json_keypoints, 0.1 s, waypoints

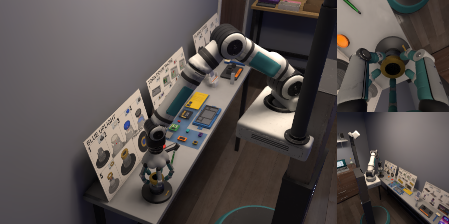R 392 445 90, 0 0 -100, -19 98 0, 64, tips 0 -40 146, 38 -12 146, 24 33 146, -24 33 147, -38 -13 147. Base. Camera -221 1293 1166, 44 -68 -58, -84 -54 0
{"arm": {"points": [391.1, 444.9, 210.2, 399.5, 403.6, 90.2, 383.6, 486.3, 90.2], "thumb": [0.0, -39.7, 146.1], "index": [37.8, -12.1, 146.2], "middle": [23.5, 32.7, 146.1], "ring": [-23.9, 32.7, 146.6], "little": [-38.1, -12.8, 146.5]}, "base": [0.0, 0.0, 0.000]}

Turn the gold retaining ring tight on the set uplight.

{"arm": {"points": [391.3, 444.0, 209.9, 416.3, 410.0, 89.9, 366.6, 478.2, 89.9], "thumb": [0.0, -39.5, 146.0], "index": [37.9, -12.1, 146.1], "middle": [23.3, 32.3, 146.0], "ring": [-23.8, 32.5, 146.5], "little": [-37.3, -12.1, 146.4]}, "base": [0.4, -0.1, 0.000]}
